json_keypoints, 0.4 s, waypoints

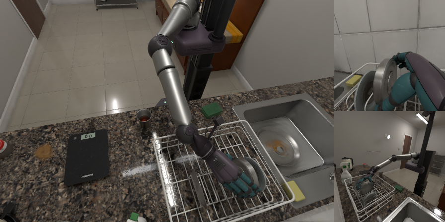R 90 773 144, -75 28 -60, 2 91 41, 96, tips 14 -16 121, 21 109 122, 4 108 124, -13 107 121, -28 104 102. Camera 405 824 679, -19 -55 -82, -97 25 6
{"arm": {"points": [179.3, 739.1, 216.7, 88.5, 720.2, 121.0, 91.1, 826.3, 168.0], "thumb": [14.1, -15.7, 120.7], "index": [21.2, 108.8, 122.1], "middle": [3.7, 108.5, 123.6], "ring": [-12.7, 107.0, 121.3], "little": [-28.3, 104.1, 102.4]}}

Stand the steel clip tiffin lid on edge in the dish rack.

{"arm": {"points": [178.7, 739.2, 205.3, 87.9, 721.3, 110.0, 90.4, 825.5, 156.2], "thumb": [13.8, -5.1, 122.1], "index": [21.0, 99.0, 125.0], "middle": [4.9, 101.1, 124.4], "little": [-28.3, 104.4, 102.4]}}
